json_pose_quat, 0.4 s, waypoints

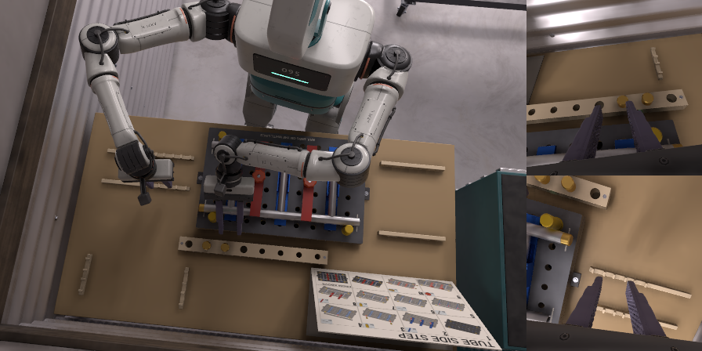R 499 -271 952, 0 0 -100, 33 -94 1, 40. L 558 -43 923, 66 18 -73, 25 -97 0, 40. Base. Camera 659 95 2110, -23 -8 -97, -30 95 -1
{"right": {"position": [0.499, -0.271, 0.952], "rotation": [0.002, 0.986, 0.170, 0.001], "gripper": 0.040}, "left": {"position": [0.558, -0.043, 0.923], "rotation": [0.049, -0.924, -0.119, -0.361], "gripper": 0.040}, "base": [0.000, 0.000, 0.000]}

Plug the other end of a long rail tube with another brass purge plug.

{"right": {"position": [0.499, -0.270, 0.952], "gripper": 0.039}, "left": {"position": [0.567, -0.055, 0.905], "rotation": [0.043, -0.922, -0.109, -0.368]}}
